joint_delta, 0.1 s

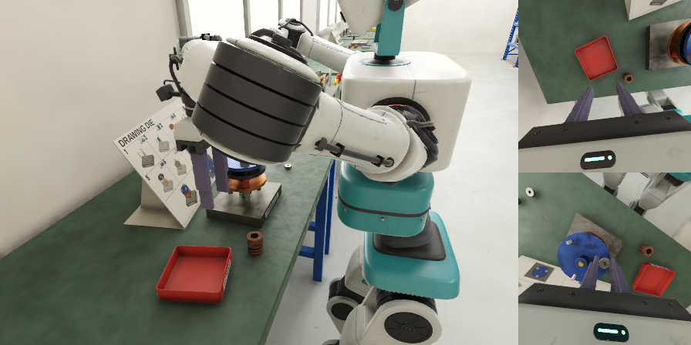R joints 112 15 -99 100 -69 84 63, 392 -9 1021, 0 0 -100, -32 95 0, 24. L joints 136 55 -118 119 118 -88 54, 365 240 1066, 0 0 -100, -6 -100 0, 54. Torso joints 368. Base. Camera 112 724 1394, 28 -84 -47, -96 -29 -5

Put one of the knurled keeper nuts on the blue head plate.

R523496472501519475781476 L500499500499500500500500 B500500500
